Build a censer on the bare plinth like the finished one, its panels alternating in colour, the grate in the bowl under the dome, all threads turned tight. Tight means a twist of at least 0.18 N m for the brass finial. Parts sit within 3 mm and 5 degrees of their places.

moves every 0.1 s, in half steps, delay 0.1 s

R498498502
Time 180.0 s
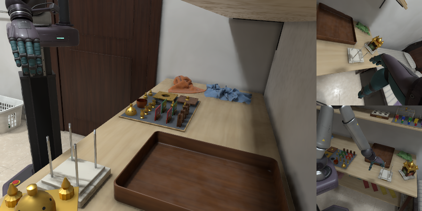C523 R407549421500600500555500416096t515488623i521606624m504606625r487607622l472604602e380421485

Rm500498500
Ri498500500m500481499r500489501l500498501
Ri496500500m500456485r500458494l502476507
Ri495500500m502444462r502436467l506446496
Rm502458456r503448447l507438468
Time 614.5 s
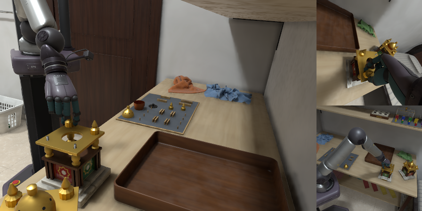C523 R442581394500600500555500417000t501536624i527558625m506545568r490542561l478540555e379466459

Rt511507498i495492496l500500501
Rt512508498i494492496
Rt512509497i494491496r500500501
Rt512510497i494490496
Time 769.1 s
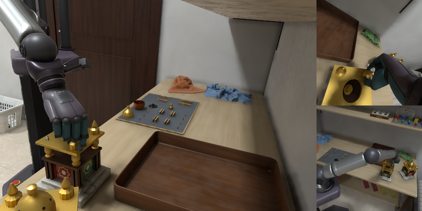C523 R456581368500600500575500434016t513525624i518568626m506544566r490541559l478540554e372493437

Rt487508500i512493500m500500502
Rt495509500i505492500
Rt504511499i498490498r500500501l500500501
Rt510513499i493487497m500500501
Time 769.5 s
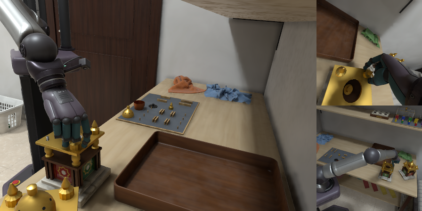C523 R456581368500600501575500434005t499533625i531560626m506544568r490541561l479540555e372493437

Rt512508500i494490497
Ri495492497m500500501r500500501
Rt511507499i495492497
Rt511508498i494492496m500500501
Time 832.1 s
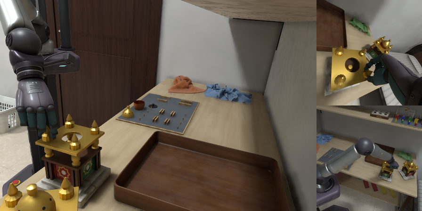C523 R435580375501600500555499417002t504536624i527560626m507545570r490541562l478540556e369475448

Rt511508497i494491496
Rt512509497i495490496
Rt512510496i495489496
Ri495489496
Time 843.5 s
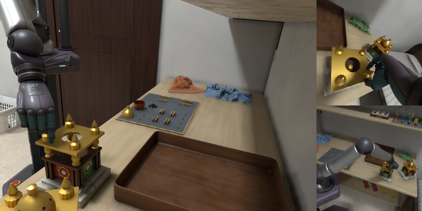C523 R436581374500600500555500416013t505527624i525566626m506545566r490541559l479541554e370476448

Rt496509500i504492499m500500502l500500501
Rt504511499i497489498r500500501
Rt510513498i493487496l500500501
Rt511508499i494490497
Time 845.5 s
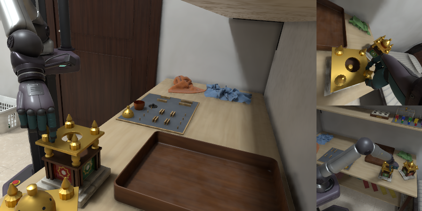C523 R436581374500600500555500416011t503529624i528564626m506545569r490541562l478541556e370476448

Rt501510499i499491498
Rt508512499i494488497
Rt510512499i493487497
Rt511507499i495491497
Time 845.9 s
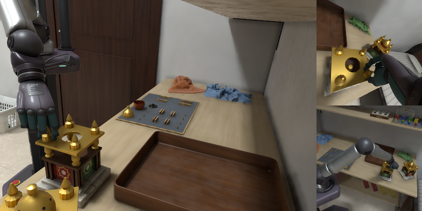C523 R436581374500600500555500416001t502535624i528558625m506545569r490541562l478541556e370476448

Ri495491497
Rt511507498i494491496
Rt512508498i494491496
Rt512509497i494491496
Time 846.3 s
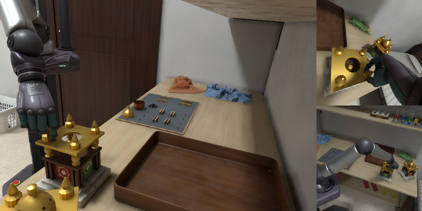C523 R436581374500600500555500416004t504533624i525560626m506545569r490541562l478541556e370476448

Rt512511497i495490496
Rt512512496i495489496
Ri496488496
Rt509513496
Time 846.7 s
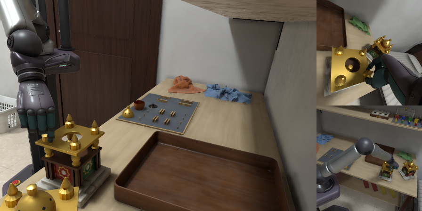C523 R436581374500600500555500416010t512530624i517564626m506545569r490541562l478541556e370476448

Rt503498500i498501500
Rt501496500i499504500
Rt499496500i501504500
Rt494498500i506502500
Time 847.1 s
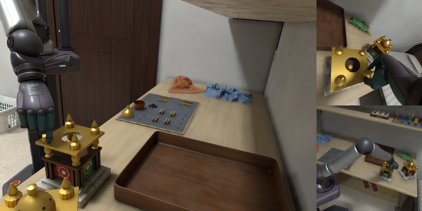C523 R436581374500600500555500416014t515526624i515567626m506545569r490541562l478541556e370476448

Rt488502500i511498500
Rt486506500i514494500
Rt490508499i510493499
Rt498509499i503491499
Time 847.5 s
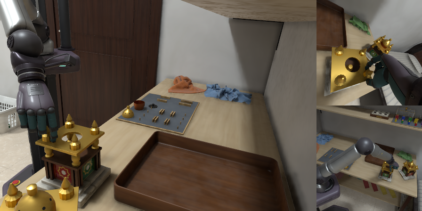C523 R436581374500600500555500416008t500530624i530563626m506545569r490541562l478541556e370476448

Rt506511499i496489498
Rt510512499i493487497
Rt511508499i494490497
Ri494491497
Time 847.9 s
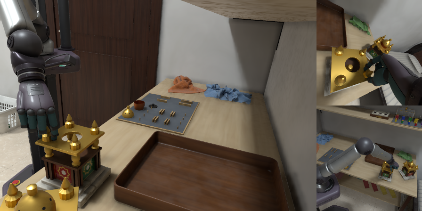C523 R436581374500600500555500416002t502535624i528558626m506545569r490541562l478541556e370476448

Rt511508498
Rt511508498i494491496
Rt512509497i494491495
Rt512510497i494490496
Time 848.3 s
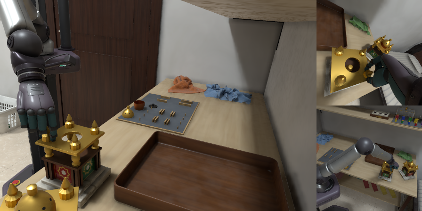C523 R436581374500600500555500416006t505532624i524561626m506545569r490541562l478541556e370476448

Rt512511497i494489496
Rt511512496
Rt510513496
Rt504500499i498500499
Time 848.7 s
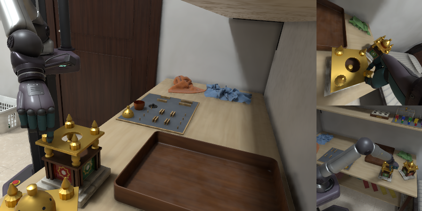C523 R436581374500600500555500416010t512529624i517564626m506545569r490541562l478541556e370476448

Rt502497499i498503499
Rt501496500i499504500
Rt497497500i503502500
Rt491500500i510499500
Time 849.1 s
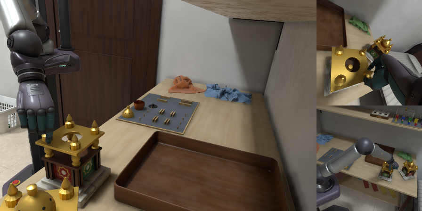C523 R436581374500600500555500416015t514526624i516567626m506545569r490541562l478541556e370476448

Rt486505500i513495500
Rt487507500i512493500
Rt494509500i506493500
Rt503511499i499490498
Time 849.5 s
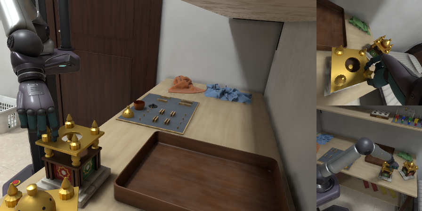C523 R436581374500600500555500416006t499532624i530561626m506545569r490541562l478541556e370476448

Rt509513499i494488497
Rt512508499i494490497
Ri494491497
hold
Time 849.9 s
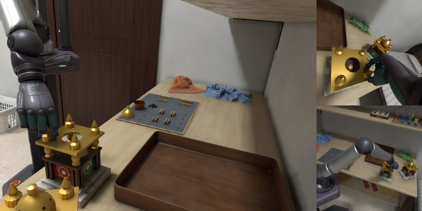C523 R436581374500600500555500416002t503535624i528559626m506545569r490541562l478541556e370476448

Rt511508498i494491496
Rt512509498i494491496
Rt512509497i493490496
Rt512510497i494489496
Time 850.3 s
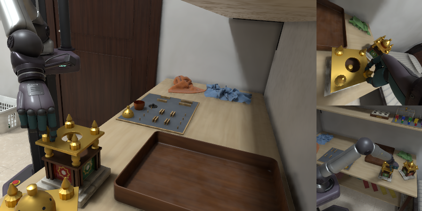C523 R436581374500600500555500416007t506532624i522562626m506545569r490541562l478541556e370476448

Rt511512496i495488496
Rt510513496
Rt505500499i497500499
Rt503498499i498502499
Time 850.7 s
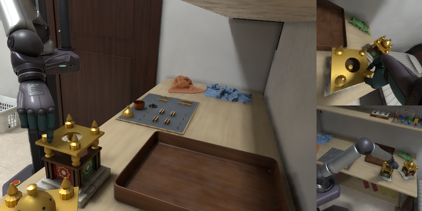C523 R436581374500600500555500416010t514529624i516564626m506545569r490541562l478541556e370476448

Rt501496499i499504499
Rt499497500i502503500
Rt493499500i507501500
Rt488503500i512497500
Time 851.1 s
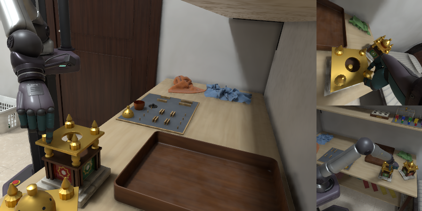C523 R436581374500600500555500416016t514526624i516568625m506545569r490541562l478541556e370476448

Rt486507500i513494500
Rt491508500i509493500
Rt499509500i501491499
Rt507512499i495488497
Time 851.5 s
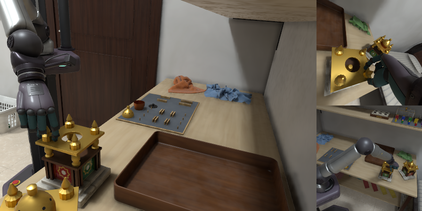C523 R436581374500600500555500416006t500532624i531561626m506545569r490541562l478541556e370476448

Rt510512498i493487496
Rt510508499i494491497
Rt511507499
Ri495491497
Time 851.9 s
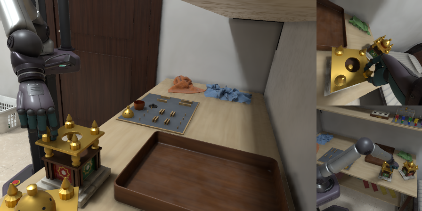C523 R436581374500600500555500416002t503535624i527559626m506545569r490541562l478541556e370476448

Rt512508498i495491497
Rt512509497i494491496
Rt513510497i494490496
Rt512511496i494489495
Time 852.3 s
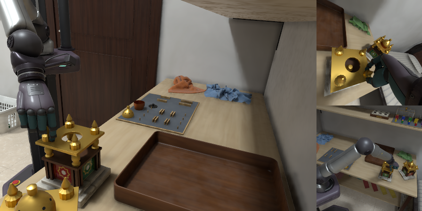C523 R436581374500600500555500416007t507531624i522562626m506545569r490541562l478541556e370476448

Rt511512496i495488496
hold
Rt503499500i498501500
Rt502496500i500504500
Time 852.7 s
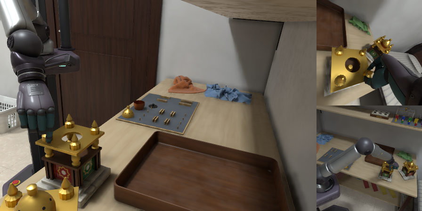C523 R436581374500600500555500416010t514529624i515564626m506545569r490541562l478541556e370476448

Rt500496500
Rt496498500i505502500
Rt489501500i510499500
Rt486505500i514495500
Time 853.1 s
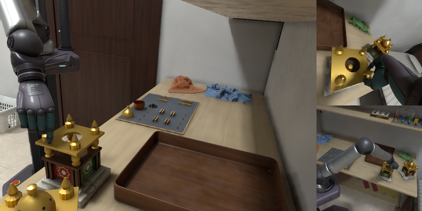C523 R436581374500600500555500416015t511526624i520567626m506545569r490541562l478541556e370476448

Rt487507499i511493499
Rt496509499i504492499
Rt504511499i497489498
Rt510513499i493487497
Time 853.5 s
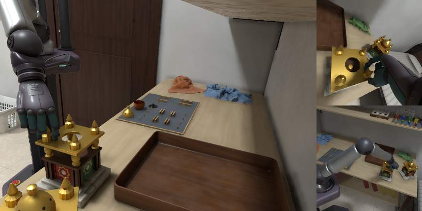C523 R436581374500600500555500416004t500533624i530560625m506545569r490541562l478541556e370476448

Rt511508499i494490497
hold
Rt511508499i495491497
Rt511508498i494491496
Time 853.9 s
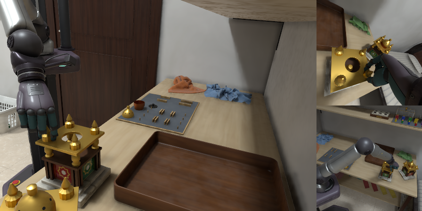C523 R436581374500600500555500416002t503534624i527559626m506545569r490541562l478541556e370476448

Rt512508498i494491496
Rt513509497i494490496
Ri494489496
Rt511512496
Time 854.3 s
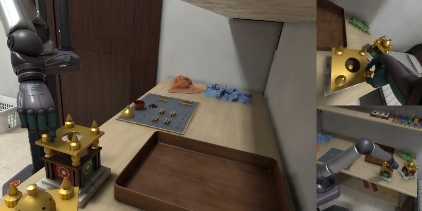C523 R436581374500600500555500416009t509530624i520563626m506545569r490541562l478541556e370476448

Rt510513496i497488496
Rt504500499i497500499
Rt503497500i498503500
Rt502496500i500504500
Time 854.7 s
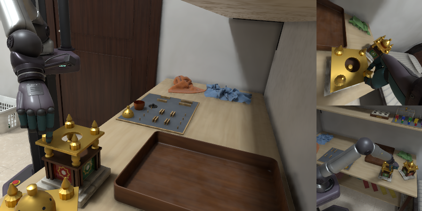C523 R436581374500600500555500416011t514528624i515565626m506545569r490541562l478541556e370476448

Rt499497500i503503500
Rt492500500i508500500
Rt486504500i512496500
Rt486507500i513493500
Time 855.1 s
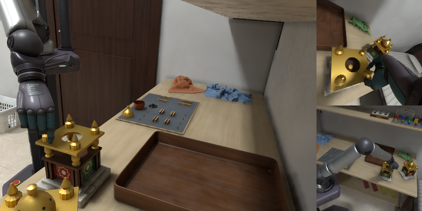C523 R436581374500600500555500416014t507526624i523567626m506545569r490541562l478541556e370476448

Rt492508499i507492499
Rt501510499i500491498
Rt508512499i494488497
Rt510512499i493488497
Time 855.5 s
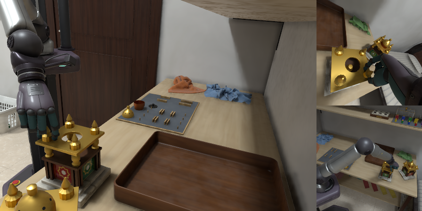C523 R436581374500600500555500416002t501535624i529558625m506545569r490541562l478541556e370476448

Rt511508499i494491497
hold
Rt512508498i495491496
Ri495491496
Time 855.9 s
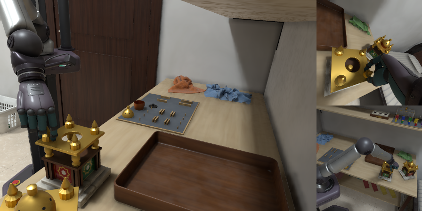C523 R436581374500600500555500416003t503534624i526559626m506545569r490541562l478541556e370476448

Rt513509497i494490496
Ri494489496
Rt512511496i494489496
Rt511513496
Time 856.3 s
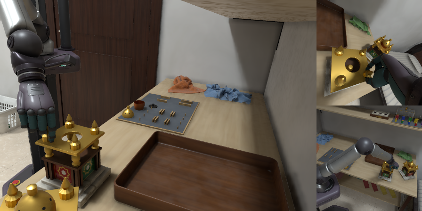C523 R436581374500600500555500416008t509530624i520563626m506545569r490541562l478541556e370476448

hold
Rt503499500i498501500
Rt502496500i499504500
Rt499496500i500504500
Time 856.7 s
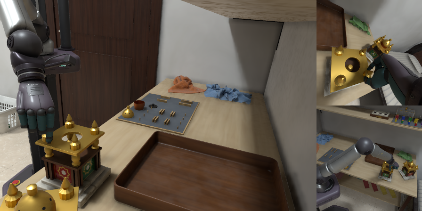C523 R436581374500600500555500416011t515529624i516565626m506545569r490541562l478541556e370476448

Rt494498499i505502499
Rt488502500i511498500
Rt486506500i514494500
Rt490508500i510493500
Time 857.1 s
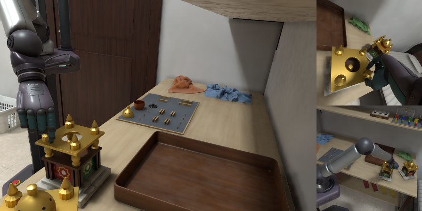C523 R436581374500600500555500416012t504528624i526565626m506545569r490541562l478541556e370476448

Rt498509499i503491499
Rt506511499i496489498
Rt510512498i493487496
Rt511508499i494490497
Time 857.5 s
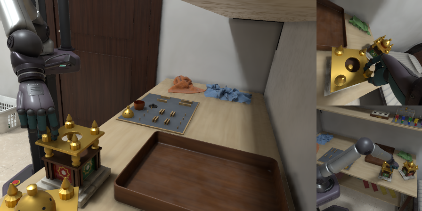C523 R436581374500600500555500416001t502535624i528558626m506545569r490541562l478541556e370476448

hold
Rt511507499i495491497
Rt511508498i494491496
Rt512508497i493491496
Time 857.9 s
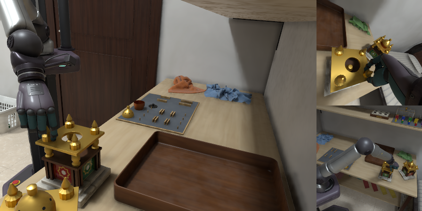C523 R436581374500600500555500416004t504533624i526560626m506545569r490541562l478541556e370476448

Rt512510497i493490496
Rt512511497
Rt511512496i496488496
Rt510513496
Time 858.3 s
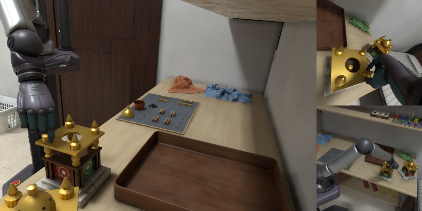C523 R436581374500600500555500416009t510530625i519563626m506545569r490541562l478541556e370476448

Rt504500499i497501499
Rt502497499i498503499
Rt500496500i499504500
Rt496497500i503502500
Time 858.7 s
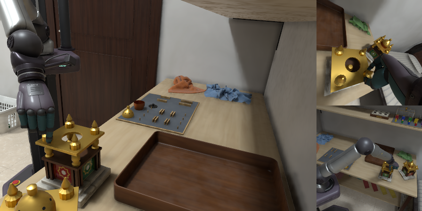C523 R436581374500600500555500416014t515527624i515566626m506545569r490541562l478541556e370476448

Rt490500500i509499500
Rt486505500i513496500
Rt487507500i512494500
Rt495508500i506493500
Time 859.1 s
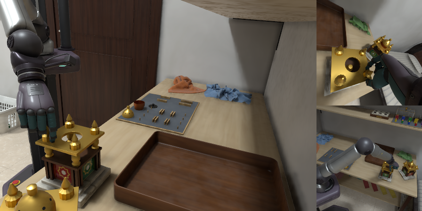C523 R436581374500600500555500416010t501529624i528564626m506545569r490541562l478541556e370476448

Rt504510499i499490498
Rt509513499i494487497
Rt511508499
Ri494491497
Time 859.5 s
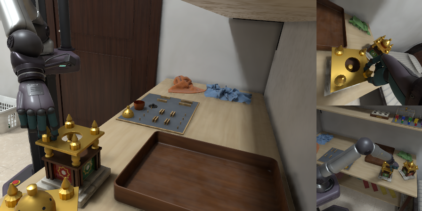C523 R436581374500600500555500416001t502535624i528558626m506545569r490541562l478541556e370476448

Rt511507498
Ri494491496
Rt511509498i494491496
Rt512510497i494490496
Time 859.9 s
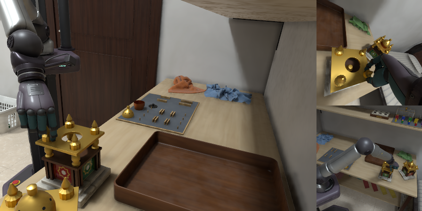C523 R436581374500600500555500416005t505532624i524561626m506545569r490541562l478541556e370476448

Rt512511497i494489496
Rt512512496
Ri497488496
Rt505500499i497500499
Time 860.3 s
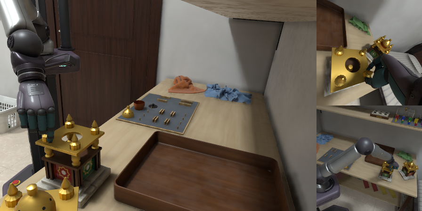C523 R436581374500600500555500416010t512529624i517564626m506545569r490541562l478541556e370476448

Rt503498499i498502499
Rt502496499i499504499
Rt499497500i502503500
Rt493499500i507501500
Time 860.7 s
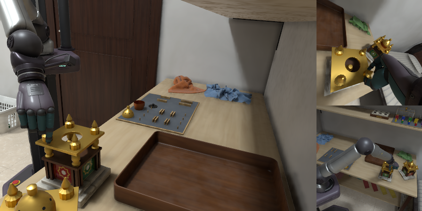C523 R436581374500600500555500416015t515526624i515567625m506545569r490541562l478541556e370476448

Rt487503500i512497500
Rt486507500i513493500
Rt491508500i509492500
Rt500510500i501491499
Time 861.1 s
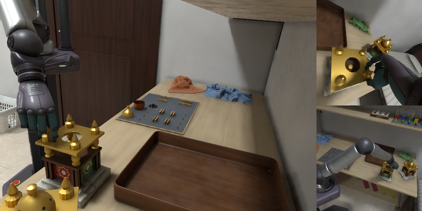C523 R436581374500600500555500416008t500531624i530562626m506545569r490541562l478541556e370476448

Rt507512499i495488497
Rt510512498i493487496
Rt511508499i494490497
hold
Rt511508498i494491496
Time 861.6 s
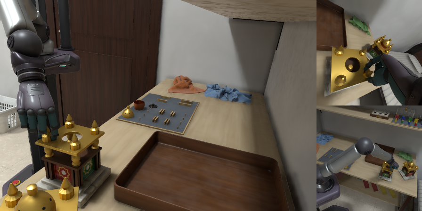C523 R436581374500600500555500416002t502535624i527559626m506545569r490541562l478541556e370476448

Rt512508498i494491496
Rt513509497i494490496
Ri494490496
Rt512511496i495489496
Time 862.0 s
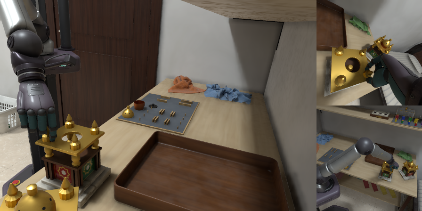C523 R436581374500600500555500416007t507531624i523562626m506545569r490541562l478541556e370476448

Rt511512496i496488496
Ri498487496
Rt503499500i497501500
Rt501496500i498504500
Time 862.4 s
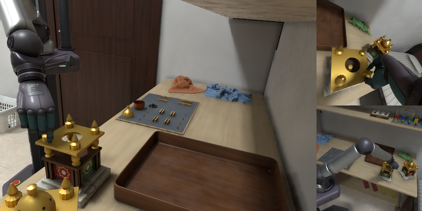C523 R436581374500600500555500416010t514529624i516564626m506545569r490541562l478541556e370476448

Ri500504500
Rt496498500i505502500
Rt489501500i510499500
Rt486505500i514495500
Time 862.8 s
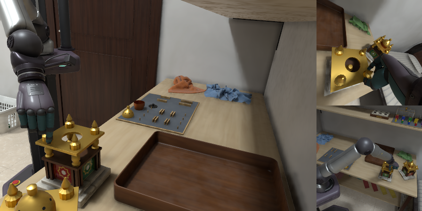C523 R436581374500600500555500416015t513526624i518567626m506545569r490541562l478541556e370476448

Rt487507499i511493499
Rt496509499i504492499
Rt505511499i497489498
Rt510513499i493487497
